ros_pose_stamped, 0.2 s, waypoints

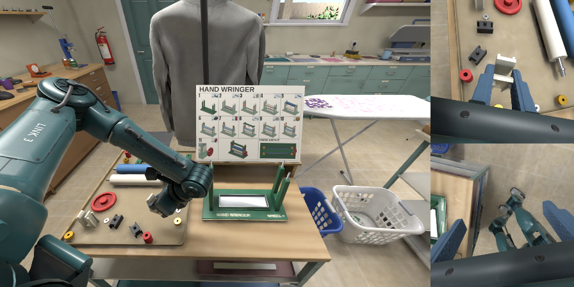R 337 -300 355, 0 0 -100, -69 -72 0, 110. L 337 310 131, -2 70 -71, 100 3 0, 24. Base. Head 21 36. Camera 111 32 578, 75 29 -59, 36 -93 0
right_pose: {position: {x: 0.3366, y: -0.2998, z: 0.3554}, orientation: {x: 0.928, y: -0.373, z: 0.000, w: 0.000}}
right_gripper: {position: 0.1100}
left_pose: {position: {x: 0.3366, y: 0.3099, z: 0.1306}, orientation: {x: -0.645, y: -0.663, z: -0.264, w: 0.273}}
left_gripper: {position: 0.0236}
base: {forward: 0.0000, left: 0.0000, turn_left: 0.000}
head: {pan: 0.373, tilt: 0.637}

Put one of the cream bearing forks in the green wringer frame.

right_pose: {position: {x: 0.3364, y: -0.3000, z: 0.3553}, orientation: {x: 0.928, y: -0.373, z: 0.000, w: 0.000}}
left_pose: {position: {x: 0.3539, y: 0.2834, z: 0.1844}, orientation: {x: -0.677, y: -0.629, z: -0.278, w: 0.263}}
left_gripper: {position: 0.0000}
base: {forward: -0.0003, left: 0.0000, turn_left: 0.000}
